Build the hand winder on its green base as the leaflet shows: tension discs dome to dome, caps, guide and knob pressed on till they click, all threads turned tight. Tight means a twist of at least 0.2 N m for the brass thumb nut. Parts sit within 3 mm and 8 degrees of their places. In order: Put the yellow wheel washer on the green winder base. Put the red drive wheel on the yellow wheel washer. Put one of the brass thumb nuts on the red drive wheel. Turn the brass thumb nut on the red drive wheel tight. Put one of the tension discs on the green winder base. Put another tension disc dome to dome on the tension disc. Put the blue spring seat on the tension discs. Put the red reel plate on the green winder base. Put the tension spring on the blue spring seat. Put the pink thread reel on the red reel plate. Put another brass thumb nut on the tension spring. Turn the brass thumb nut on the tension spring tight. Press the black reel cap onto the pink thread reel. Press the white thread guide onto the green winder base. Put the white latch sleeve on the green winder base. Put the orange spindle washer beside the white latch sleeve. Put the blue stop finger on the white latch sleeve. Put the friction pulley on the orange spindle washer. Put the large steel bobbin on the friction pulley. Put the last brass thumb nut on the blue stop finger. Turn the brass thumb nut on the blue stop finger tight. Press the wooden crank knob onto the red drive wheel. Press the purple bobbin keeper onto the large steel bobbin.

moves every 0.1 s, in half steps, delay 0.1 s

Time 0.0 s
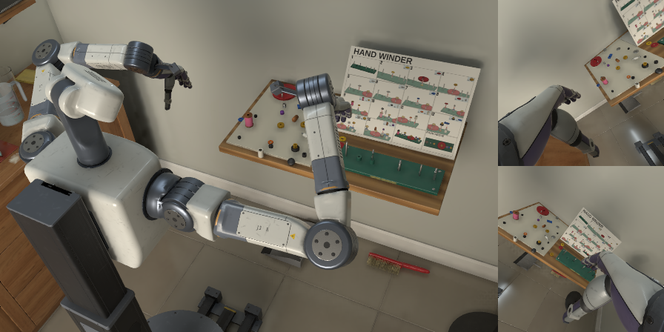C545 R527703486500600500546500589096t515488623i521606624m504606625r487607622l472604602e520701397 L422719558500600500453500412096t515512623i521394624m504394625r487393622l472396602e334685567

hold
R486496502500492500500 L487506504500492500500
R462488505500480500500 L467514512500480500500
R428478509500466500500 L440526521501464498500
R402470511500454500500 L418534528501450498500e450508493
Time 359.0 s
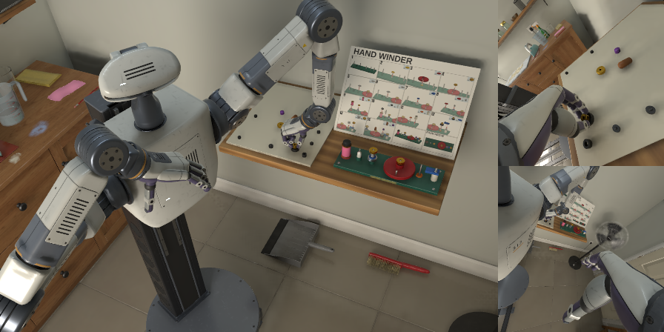C545 R442679418500600500583500556096t515488623i521606624m504606625r487607622l472604602e374679359 L512784566500600499589500454009t515466625i524441626m506443626r490460566l479461559e529656543

hold
Li499507498m499505497r500500497l501499497
Lm499506498r500500497l501500497
Lr500500497
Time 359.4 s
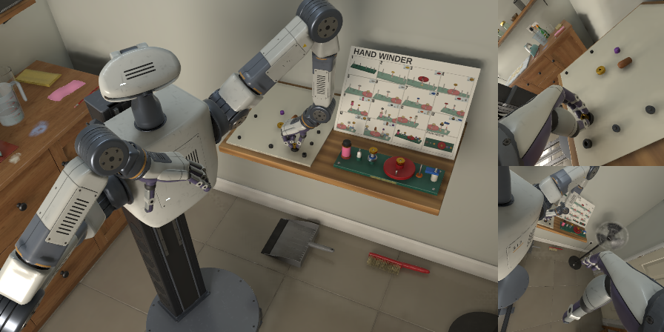C545 R442679418500600500583500556096t515488623i521606624m504606625r487607622l472604602e374679359 L512784566500600499589500454007t515464625i524442626m507442625r490460563l479461556e529656543

Li498506498r500500497l500500498
hold
L500498500r500499497l500499498
L500488500e496490489
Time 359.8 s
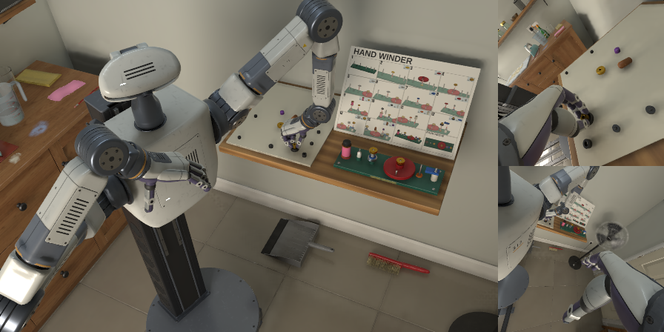C545 R442679418500600500583500556096t515488623i521606624m504606625r487607622l472604602e374679359 L512784566500600499589500454006t515464625i524443626m506443626r491460559l479461554e529656543

L503476499e488478489
L514462498495506502500r499499499l500499499
L526454497489510504500
L537452503478510509500
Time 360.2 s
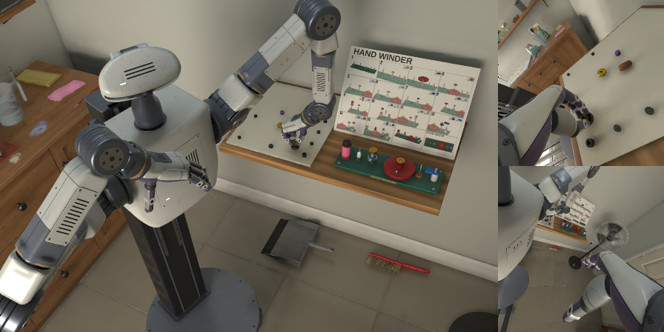C545 R442679418500600500583500556096t515488623i521606624m504606625r487607622l472604602e374679359 L513780565499600498588500453006t515464625i524443626m506443626r491459557l479460552e526652542

L540458509467506512500r500499499l500499499
L541466512461504519500
L544470511462504521500t501486495i499507498m500506497r500498499
L553472506467508526500t501485494i498508497m500507496e491538567
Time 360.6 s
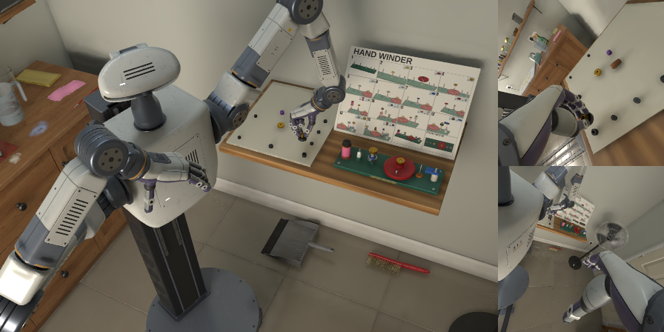C545 R442679418500600500583500556096t515488623i521606624m504606625r487607622l472604602e374679359 L520771566491597480586497449006t515464625i524443626m506443626r490458556l478458551e516648553

L563474500472512529500t501484494e509552558
L577476490480520530500t501485495
L588476482490526529500
L594478469503534521500
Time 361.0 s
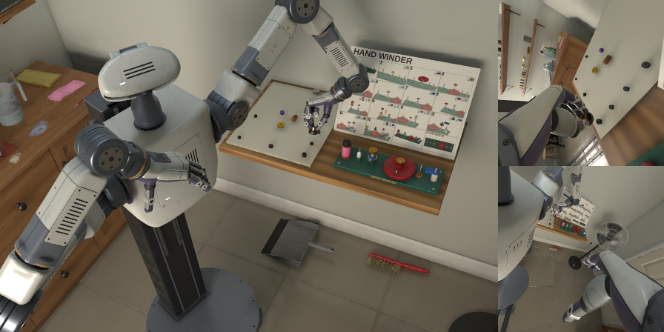C545 R442679418500600500583500556096t515488623i521606624m504606625r487607622l472604602e374679359 L531765565471588463582502442006t515464624i524443626m506443625r490457556l478458551e517656564

L593480462509538513500e554546469
L588484455513540505500e553532448
L582488454514540498500e548522441
L580490453513540493500e539512441
